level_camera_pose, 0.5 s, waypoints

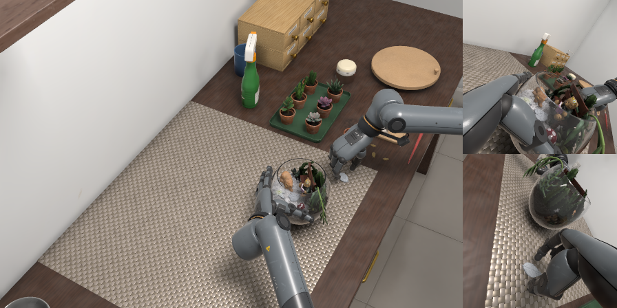R 287 1176 1075, -3 99 11, -90 2 -43, 21, tips 17 20 124, 26 72 125, 6 44 75, -13 40 67. L 134 1124 935, 79 43 44, 48 0 -88, 96, tips 23 35 110, 33 -143 96, 6 -153 101, -22 -144 97. Camera 1206, -1 72 70, 100 2 0
R572794519497599511410502457021t500500500i500500500m500500500r500500500 L534781484579543544548500412096t500500500i500500500m500500500r500500500

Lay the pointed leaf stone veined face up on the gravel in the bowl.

R572798519497599511410502457021r500500499 Li500499499r500501500
